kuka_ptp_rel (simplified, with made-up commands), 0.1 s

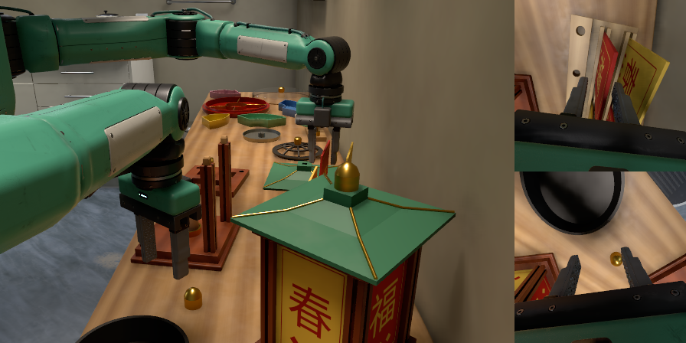R joints 89 41 -95 123 -94 85 -148, 459 -135 129, 0 1 -100, -77 64 1, 56. L joints 91 31 -94 70 92 -86 -68, 730 227 150, 1 0 -100, 96 -29 1, 34. Torso joints 597. Base. Camera 582 -688 472, 1 93 -36, 100 -1 0

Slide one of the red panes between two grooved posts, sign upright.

L: PTP_REL {A1 -0.10, A2 0.02, A3 0.01, A4 0.00, A5 -0.06, A6 0.07, A7 -0.01}
L: GRIP(0.0)
